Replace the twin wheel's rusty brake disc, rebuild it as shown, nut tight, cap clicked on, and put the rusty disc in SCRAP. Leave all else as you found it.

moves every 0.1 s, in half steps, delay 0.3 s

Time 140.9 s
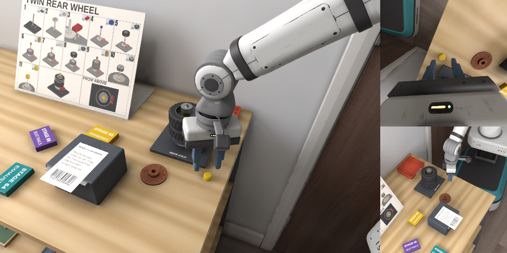C539 R517619356500600500402500481038e586505328

R500514500
R500528500
R500530500
R500524500
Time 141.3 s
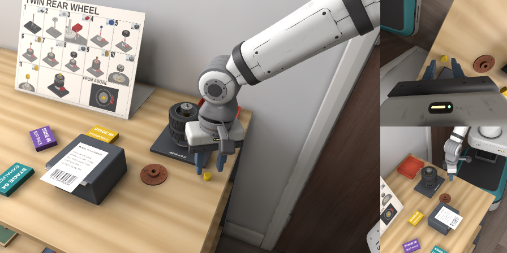C539 R518621356500600500402500479038e586505328

hold
R500504500
hold
R500500500500498500462
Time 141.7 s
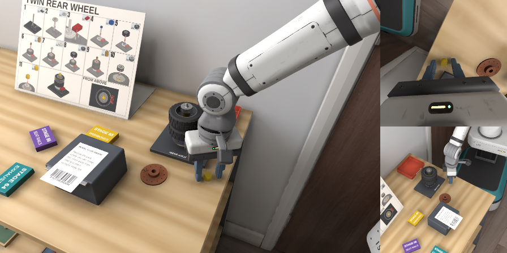C539 R518627356500600500402500479038e583507329

hold
R500498500
hold
hold
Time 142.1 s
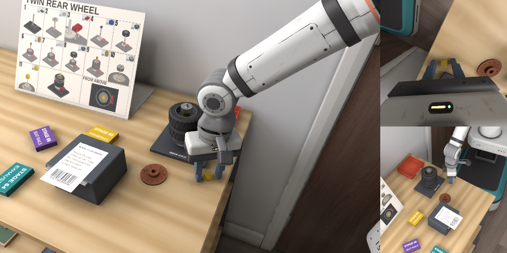C539 R518627356500600500402500478038e583507329

hold
hold
hold
hold
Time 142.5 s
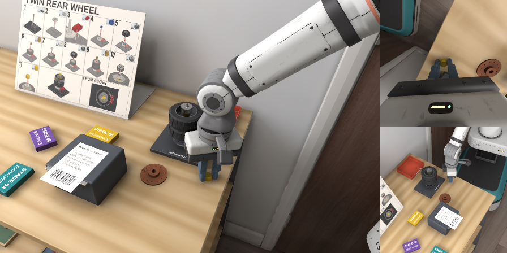C539 R518627356500600500402500478019e583507329

hold
R498476504500492500500
R495452510500482500500
R492438517500474500500
R489436524500468500500
R487432527500464500500
R486434530502464499500
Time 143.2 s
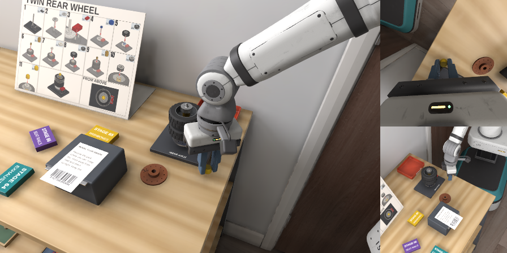C539 R517620358500600500405500470019e585506329

R484436534502466499500
R480438536500466500500
R478442540500464500500
R477448546500464500500
